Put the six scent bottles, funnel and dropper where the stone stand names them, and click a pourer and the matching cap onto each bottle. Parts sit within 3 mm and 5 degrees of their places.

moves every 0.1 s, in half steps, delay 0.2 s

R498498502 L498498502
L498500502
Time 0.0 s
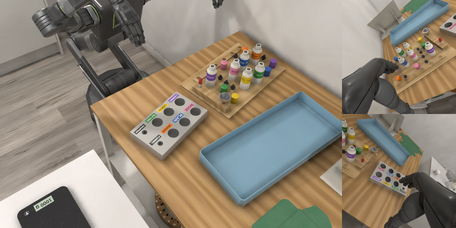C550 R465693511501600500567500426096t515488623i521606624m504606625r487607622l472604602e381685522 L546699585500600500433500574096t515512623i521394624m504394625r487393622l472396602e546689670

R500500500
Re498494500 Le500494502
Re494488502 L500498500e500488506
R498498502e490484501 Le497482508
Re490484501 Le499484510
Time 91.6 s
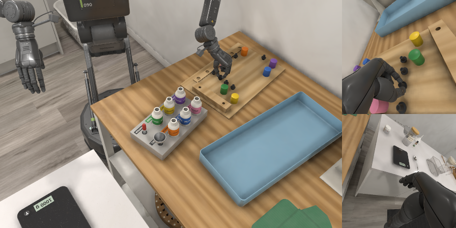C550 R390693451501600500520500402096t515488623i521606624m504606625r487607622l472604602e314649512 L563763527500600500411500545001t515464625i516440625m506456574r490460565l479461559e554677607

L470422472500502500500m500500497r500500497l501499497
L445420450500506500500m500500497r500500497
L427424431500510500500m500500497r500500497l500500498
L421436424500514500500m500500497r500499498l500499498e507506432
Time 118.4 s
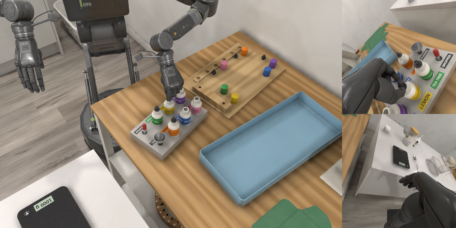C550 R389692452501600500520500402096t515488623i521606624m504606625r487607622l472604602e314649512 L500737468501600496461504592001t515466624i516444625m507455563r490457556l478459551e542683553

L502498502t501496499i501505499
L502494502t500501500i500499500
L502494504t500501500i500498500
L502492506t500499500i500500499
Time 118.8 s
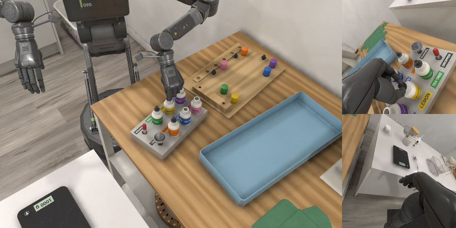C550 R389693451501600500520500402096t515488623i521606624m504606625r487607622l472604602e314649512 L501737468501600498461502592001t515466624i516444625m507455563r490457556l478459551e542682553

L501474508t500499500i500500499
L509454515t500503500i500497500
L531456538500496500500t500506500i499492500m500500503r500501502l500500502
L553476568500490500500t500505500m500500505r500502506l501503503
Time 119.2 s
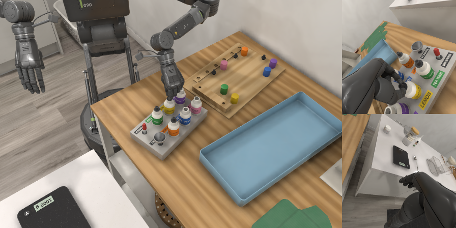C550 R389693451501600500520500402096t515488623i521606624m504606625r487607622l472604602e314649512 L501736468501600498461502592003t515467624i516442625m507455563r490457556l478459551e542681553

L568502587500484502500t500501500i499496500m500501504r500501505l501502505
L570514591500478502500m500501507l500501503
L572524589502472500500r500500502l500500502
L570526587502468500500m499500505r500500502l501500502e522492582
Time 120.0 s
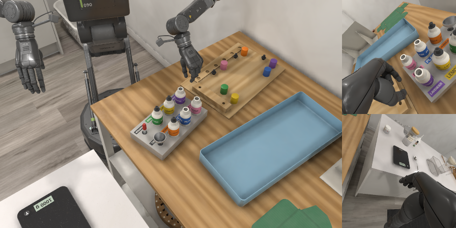C550 R390693451501600500520500402096t515488623i521606624m504606625r487607622l472604602e314649512 L523735496500600498439502579010t515471624i515435625m506457573r490459563l479461557e553678581

L568530587502464500500r500501501
L568530587502464500500r500501501
L568530585502468500500
L566530585502474500500
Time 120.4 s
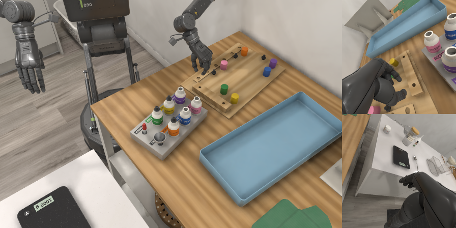C550 R390693451501600500520500402096t515488623i521606624m504606625r487607622l472604602e314649512 L537742512500600499421501561010t515471624i515435625m507457574r490459565l478461559e554677596

L564532583500480500500
L561532576500486500500
L544534555
L526532534
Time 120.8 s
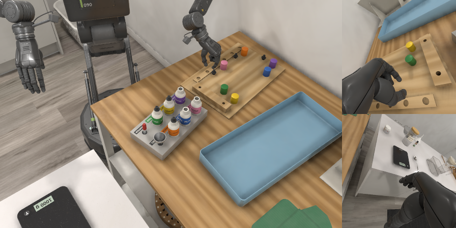C550 R390693451501600500520500402096t515488623i521606624m504606625r487607622l472604602e314649512 L550748529500600500411500546010t515471624i515435625m507457574r490460566l478461559e553674611

L509522513
hold
hold
hold
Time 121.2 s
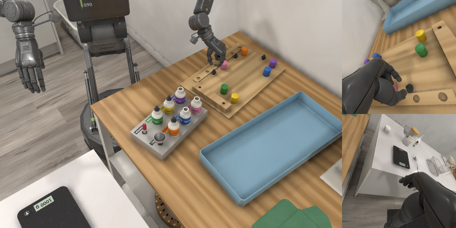C550 R390692451501600500520500402096t515488623i521606624m504606625r487607622l472604602e314649512 L556754537500600500410500543010t515471624i515435625m507457574r490460566l478461559e552672617

hold
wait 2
L496498498
hold
hold
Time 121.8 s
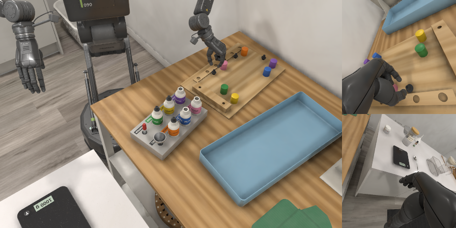C550 R390693451501600500520500402096t515488623i521606624m504606625r487607622l472604602e314649512 L556754537500600500410500543010t515471624i515435625m507457574r490460566l478461559e552672617

hold
L498514500
L500530500
L500540500
L500534500500498500500t500498500i500502500
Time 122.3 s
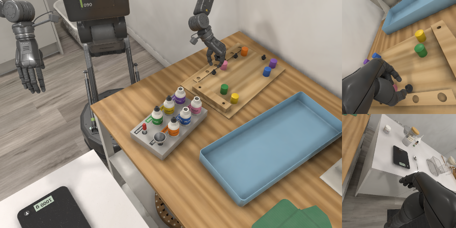C550 R390692451501600500520500402096t515488623i521606624m504606625r487607622l472604602e314649512 L556755536500600500410500543010t515471624i515435625m507457574r490460566l478461559e552672617

L498524498t500496500i500504500
L498516500i500504500
Lt500497500i500505500
Lt500497500i501505500
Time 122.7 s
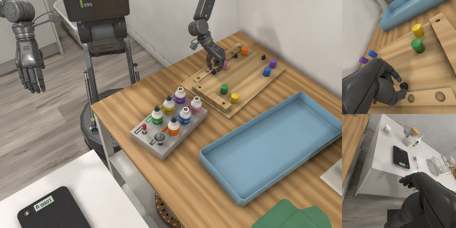C550 R390693451501600500520500402096t515488623i521606624m504606625r487607622l472604602e314649512 L556762536500600500409500543007t515469624i515437625m507457574r490460566l478461559e553674613

Lt500497500i501505500
Lt500497500
Li500504499m500500499
L498494500t501495499i501505498m500500497r500500497l501499498
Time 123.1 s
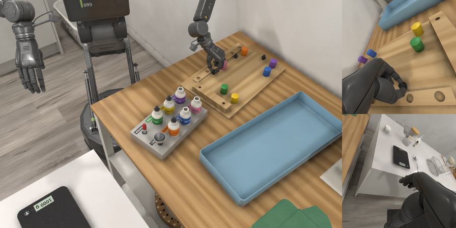C550 R390693451501600500520500402096t515488623i521606624m504606625r487607622l472604602e314649512 L556763536500600500409500542002t515466624i516441626m507457574r490460566l478461559e553674613

L496474494t501493498i501507498
L491452481m500500497r500500497l501500497
L477438452500504500500m500500497r500500497l500500498
L461438425500508500500i501507498m500500497l500500498
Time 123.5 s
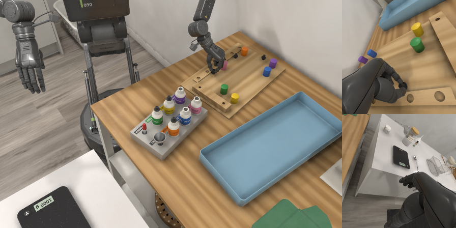C550 R390693451501600500520500402096t515488623i521606624m504606625r487607622l472604602e314649512 L556762536500600500409500542001t515466625i516443625m507457572r490460564l479460558e553674613

L453442404500514500500m500500497r500500497l500500498
L451446400500518498500m500500497r500499498l500499498
L451452398500524498500t501493498r500499498l500499498e506512418
L451452398498528498500
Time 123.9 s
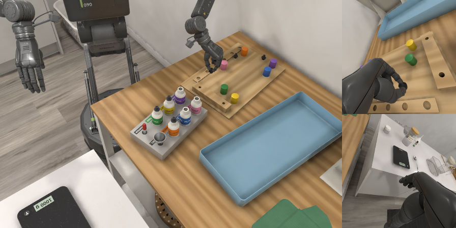C550 R390692451501600500520500402096t515488623i521606624m504606625r487607622l472604602e314649512 L550750524500600500412500547001t515465624i516443626m507457568r490460561l479460555e554676606

L451452398498532500500m500499499r500499499
L449454400498532500500
L449454398498534500500
L449456398498534498500
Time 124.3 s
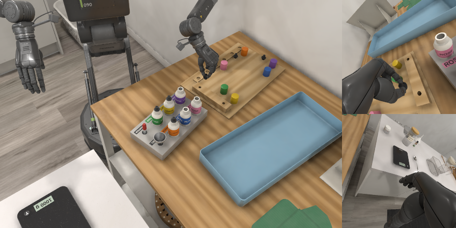C550 R390693451501600500520500402096t515488623i521606624m504606625r487607622l472604602e314649512 L541741504501600499421501561001t515465624i516443626m507456566r490459559l478459553e554678591

L451458398498534498500e482490417
L449458398498532500500
L451458398498528500500
L449460400498524500500
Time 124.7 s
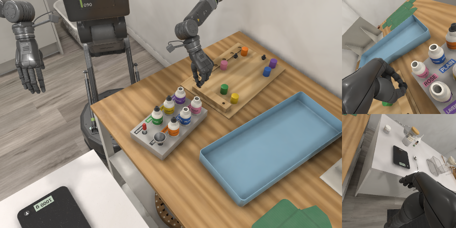C550 R390693451501600500520500402096t515488623i521606624m504606625r487607622l472604602e314649512 L531733484501600499437501578001t515465624i516443626m507456566r490458559l478459553e552678574

L451466400498518498500
L452474406498512500500
L465498431
L480520465
